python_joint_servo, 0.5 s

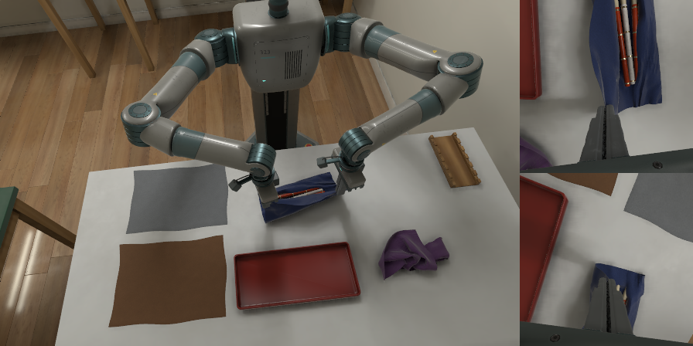R joints 103 30 -100 102 -80 84 -32, 600 -120 969, 0 0 -100, -98 -21 0, 2. L joints 108 31 -108 106 102 -77 -9, 584 131 963, 0 0 -100, -98 -18 0, 2. Torso joints 664. Base. Camera 1057 -133 1934, -51 1 -86, 11 99 -6
right.servo_j([1.792, 0.524, -1.746, 1.775, -1.402, 1.464, -0.559])
right.gripper.move(0.002)
left.servo_j([1.886, 0.541, -1.889, 1.841, 1.787, -1.351, -0.155])
left.gripper.move(0.002)
torso.move(0.664)
base.move(0.000, 0.000, 0.000)

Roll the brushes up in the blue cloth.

right.servo_j([1.827, 0.543, -1.726, 1.815, -1.369, 1.493, -0.536])
right.gripper.move(0.000)
left.servo_j([1.954, 0.566, -1.877, 1.956, 1.839, -1.371, -0.054])
left.gripper.move(0.000)
